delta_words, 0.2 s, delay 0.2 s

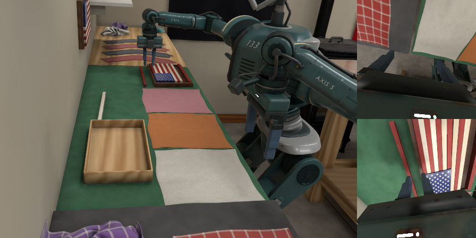R -102 462 1555, 1 100 -1, 98 -1 18, 26. L 209 362 685, 0 100 0, -16 0 99, 110. Base. Camera 535, 3 43 90, 100 -8 0

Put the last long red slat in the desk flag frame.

R left 27 down 37 near 7 tipaway 0
